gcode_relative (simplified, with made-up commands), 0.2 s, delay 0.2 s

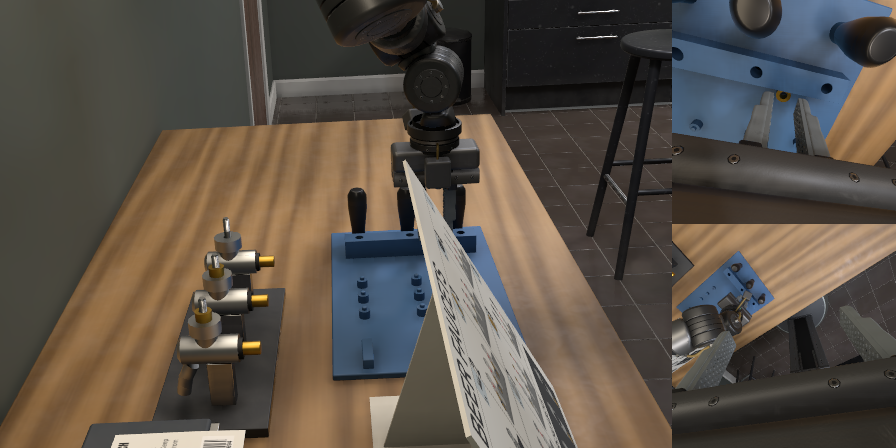R 457 20 511, 0 0 -100, 0 -100 0, 110. L 369 212 50, 0 0 -100, -93 -38 0, 23. Camera 67 1291 552, 35 -85 -40, -93 -36 -5

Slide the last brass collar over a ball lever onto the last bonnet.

T2 G91 G1 X0.1 Y0.1 Z-7.3
